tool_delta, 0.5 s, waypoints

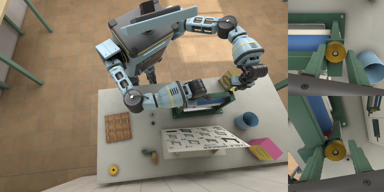R 242 827 288, 0 100 0, -2 0 -100, 43. L 543 825 378, 0 100 1, 99 0 -12, 36. Base. Camera 1962, -2 93 38, 100 2 0

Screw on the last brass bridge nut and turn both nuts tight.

R499500499500500615485 L500499500500500614488 B500500500
